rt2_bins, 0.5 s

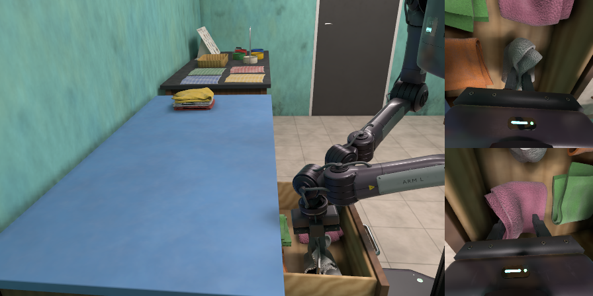R 352 -13 663, 17 0 -99, 99 -1 17, 57. L 388 149 680, -16 0 -99, -99 1 16, 11. Base. Camera 534 850 1285, 12 -91 -41, -99 -11 -4

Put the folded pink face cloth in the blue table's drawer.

0 121 128 158 128 125 128 122 132 127 121 129 121 128 240 128 128 128
